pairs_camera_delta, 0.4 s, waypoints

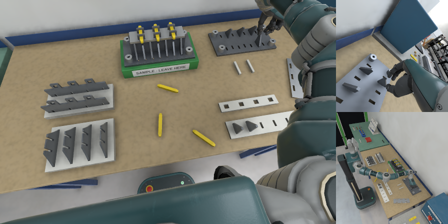R 417 -351 677, 6 48 88, 97 -22 5, 16, tips 15 31 125, 24 62 125, 7 62 125, -10 41 66, -21 40 58. Base. Head -10 64. Camera 536, 0 -44 -90

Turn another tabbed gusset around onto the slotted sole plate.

position x=-17 y=+48 z=-36 rotation rx=+0.6 ry=-11.0 rz=-22.2 grip=+1 thumb thumb_x=+0 thumb_y=+0 thumb_z=+0 index index_x=+0 index_y=+0 index_z=+0 middle middle_x=-1 middle_y=+1 middle_z=+0 ring ring_x=+0 ring_y=+0 ring_z=+1 little little_x=+1 little_y=-1 little_z=+2 | base forward=+0 left=+0 turn_left=+0.0 | head pan=+0.0 tilt=-0.1
